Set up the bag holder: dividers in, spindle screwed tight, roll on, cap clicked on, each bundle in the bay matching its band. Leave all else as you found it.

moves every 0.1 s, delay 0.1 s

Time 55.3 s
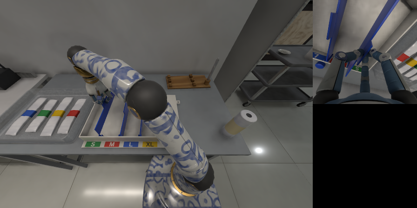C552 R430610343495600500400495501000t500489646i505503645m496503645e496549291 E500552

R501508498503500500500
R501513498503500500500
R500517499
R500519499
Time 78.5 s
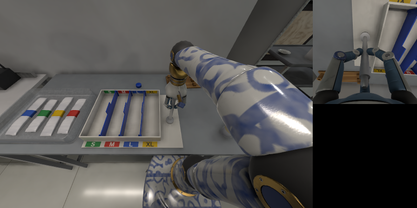C552 R522602329500600500421500561011t500487646i511507646m488507646e538531250 E500552

R501499500500558499500
R501499500500557499500
R501499500500557500500
R501499499501558500500
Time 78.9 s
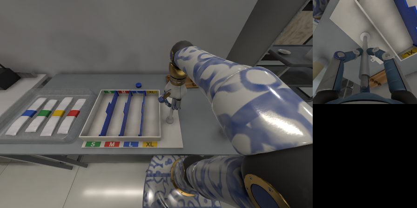C552 R522602329500600500482500598011t500487646i512507646m488507646e536531250 E500552

R501499499501558499500
R501499500500558499500
R501499500500557500500
R501499499500557500500
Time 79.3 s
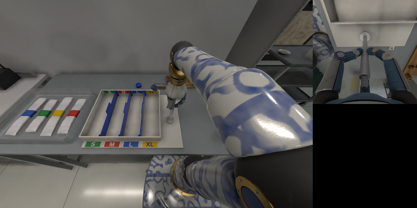C552 R522602329500600500568500573011t500486646i512507646m488507646e533532249 E500552

R501499499500558500500
R501499499500557499500t500520489i474487481m525484482e489501498
R501499499500558499500
R501499499500558499500
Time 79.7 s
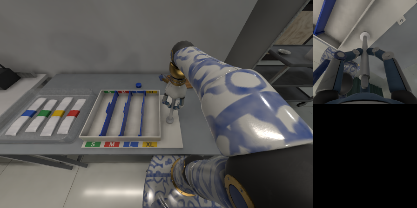C552 R522602329500600500600500499011t500486646i512507646m488507646e529532249 E500552

R501499499501558500500
R500499499501557499500
R500499499500554500500
R501499499500535500500
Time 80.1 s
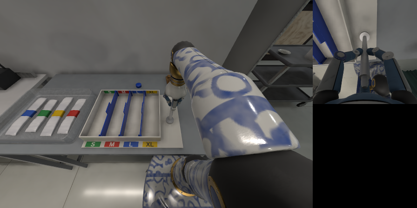C552 R522602329500600500574500433011t500486646i511507646m488507646e526532248 E500552

hold
hold
hold
R500499499500498500500t500511495i486493492m514492492
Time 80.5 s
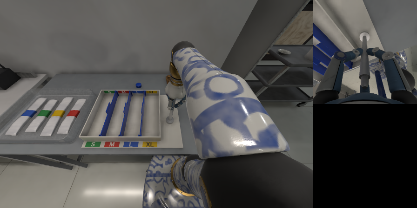C552 R522602329500600500550500413011t500486646i511507646m488507646e524533248 E500552

R500499500500496500500t500499500i499500500m501500500
R500499500499490500500i501500500m499500500
R500499500499481500500t500499500i501501500m499501500
R500500500500466500500t500499499i501501499m499501499
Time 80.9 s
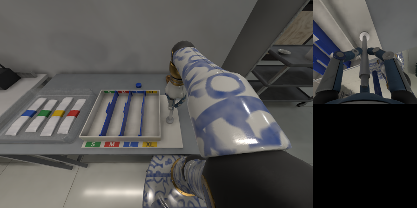C552 R522602329500600500562500421016t500484647i513508647m486507647e525533249 E500552

R500500499500453500500t500498499i502501499m499502499
R500500499500446500500t500497499m498502499
R500500500500444501500t500498500m498501500
R500500500500444501500t500499500i502501500
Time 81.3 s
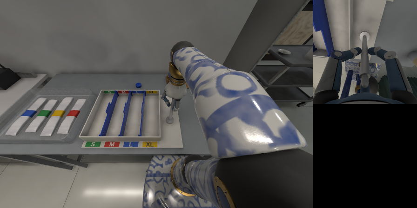C552 R522602329500600500599500483020t500481646i515509646m484509646e529532248 E500552

R500500500499444500500
R500500500500444500500
R500500501500444500500
R500499500500444500500
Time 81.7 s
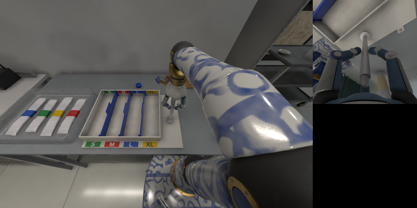C552 R522602329500600500580500559022t500481646i516510646m484509646e533532249 E500552

R500499500499444500500
R500500500499445500500
R500500500499445501500
R500500500500445501500
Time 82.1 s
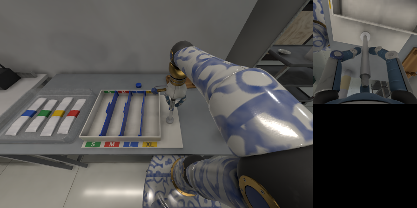C552 R522602329500600500513500599022t500481646i516510646m484509646e536531250 E500552

R500500500500444500500
R500500500500444500500
R500500500499444500500
R501500500499445500500
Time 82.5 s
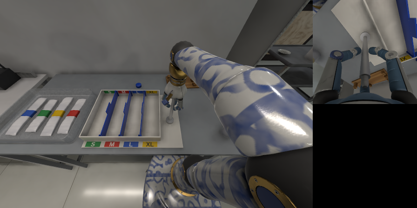C552 R522602329500600500437500578022t500481646i516510646m484509646e538531250 E500552

R500499500500444500500
R500499500500444501500
R500500500500444500500
R500500501500444500500
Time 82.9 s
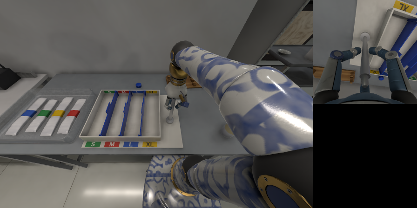C552 R522602329500600500400500509022t500481646i516510646m484509646e540531250 E500552

R500500500500444500500
R500500500499445500500
R500500500499445500500t500502501i499499501m502500501
R500500500500444500500t500504501i497498501m504498501
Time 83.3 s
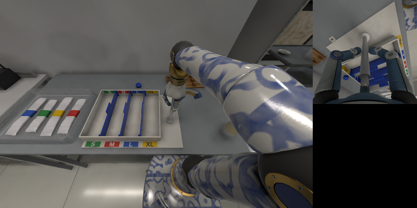C552 R522602329500600500418500443022t500481646i516510646m484509646e542531251 E500552

R500500500500446500500t500504500i496498500m504498500
R500499500500459500500t500506500i495497500m505497500
R500500500500475500500t500501499i495497499m501500499
R500500499500495500500t500504498i496497498m506497497
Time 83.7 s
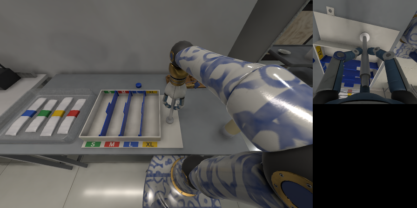C552 R522602329500600500471500404015t500485647i513508647m486507648e544531251 E500552

R500500499500513500500t500512494i486491491m517491490
R500500500500533500500t500516492i482489488m522489487
R500499500500549500500i482490488m520489487
R500499500500556500500t500516491i481490487m521488486
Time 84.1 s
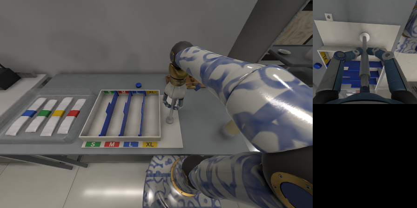C552 R522602329500600500438500422012t500486646i512506646m488507647e543531251 E500552

R500499500501558500500t500518490i478489485m523487484
R500499500501558500500t500520489i476487483m525486482
R500499500500558500500t500520488i475487482m526485481
R500499500500557500500
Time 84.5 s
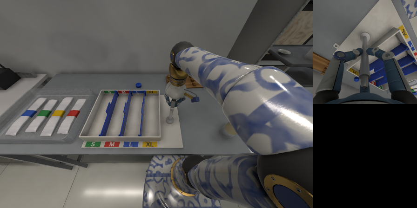C552 R522602329500600500400500493011t500487646i512506646m488507647e541531251 E500552

R500499500500557499500e491500498
R501499500500557499500
R501499500500558500500
R501499500501558500500
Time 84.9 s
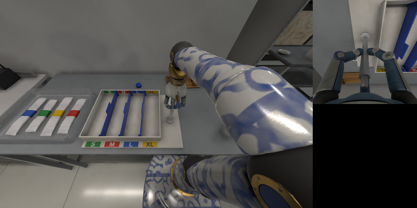C552 R522602329500600500427500569011t500487646i512507646m488507647e538531250 E500552

R501499500500558500500
R501499500500557500500
R501499500500557500500
R501499500500557499500
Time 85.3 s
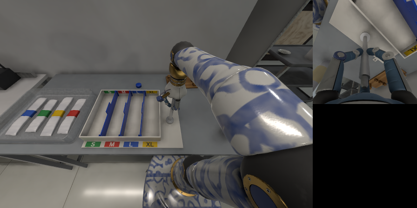C552 R522602329500600500491500600011t500487646i512507646m488507646e536531250 E500552

R501499500500558499500
R501499500501558499500m525483481
R501499499501557500500
R501499499500557500500
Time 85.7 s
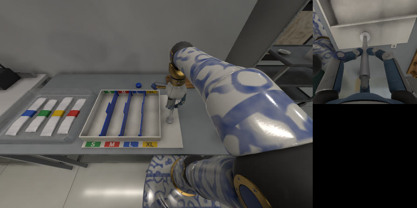C552 R522602329500600500575500566011t500487646i512506646m488507646e533532249 E500552

R501499499500558500500
R501499499500558499500
R501499499500558499500
R501499499500557500500e488502498
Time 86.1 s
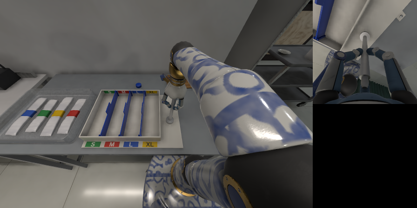C552 R522602329500600500600500499011t500487646i512506646m488507646e531532249 E500552

R501499499501557500500
R500499499500558499500
R500499499500554499500i474489482
R501499500500535500500t500515493i479494488m517486488
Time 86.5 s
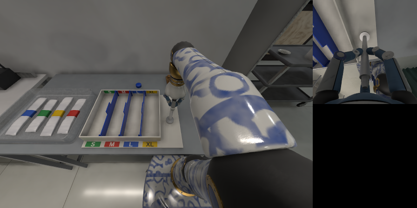C552 R522602329500600500561500420011t500486646i513505646m490508646e525533248 E500552

Rt500515492i478494487m516484487
R501499500500502500500t500517491i474494485m518482486
Rt500519489i472493483m520480483
R501499499500502500500t500520488i471493481m521479481
R501499499500512500500
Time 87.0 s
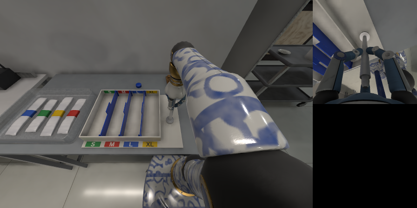C552 R522602329500600500551500414011t500486646i513504646m490509646e525533248 E500552

R501499500500520500500
R501499500500516500500i470494482m520478482
Ri469496481m518477482
hold
